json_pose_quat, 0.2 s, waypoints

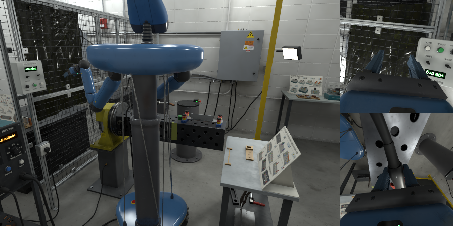R 586 114 277, 16 -29 -94, 98 12 13, 39. L 352 678 557, 46 78 -42, -86 51 0, 68. Base. Camera -1255 -193 791, 95 4 -31, 5 -100 1
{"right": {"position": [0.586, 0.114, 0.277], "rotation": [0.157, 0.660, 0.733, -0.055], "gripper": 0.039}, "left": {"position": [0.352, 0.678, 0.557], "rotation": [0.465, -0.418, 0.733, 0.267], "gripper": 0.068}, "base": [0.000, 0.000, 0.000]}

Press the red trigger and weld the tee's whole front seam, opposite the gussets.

{"right": {"position": [0.585, 0.114, 0.280], "gripper": 0.029}, "left": {"position": [0.351, 0.677, 0.557]}}
